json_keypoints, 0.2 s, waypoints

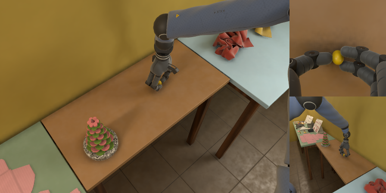R 403 -890 16, 2 4 -100, 57 82 5, 13, tips 0 -21 159, 15 14 160, -15 14 160. Base. Camera 378 -192 893, 8 -57 -82, -99 -13 0
{"arm": {"points": [400.7, -894.6, 136.4, 393.8, -903.0, 15.7, 412.5, -876.3, 17.2], "thumb": [0.0, -21.0, 159.1], "index": [15.2, 14.1, 160.3], "middle": [-15.2, 14.2, 160.4]}, "base": [0.0, 0.0, 0.000]}

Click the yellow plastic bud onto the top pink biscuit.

{"arm": {"points": [413.0, -873.9, 169.1, 409.7, -877.2, 48.8, 421.2, -860.8, 49.7], "thumb": [0.0, -19.0, 157.1], "index": [15.2, 11.4, 160.0], "middle": [-15.2, 12.3, 159.4]}, "base": [0.0, -0.1, 0.000]}
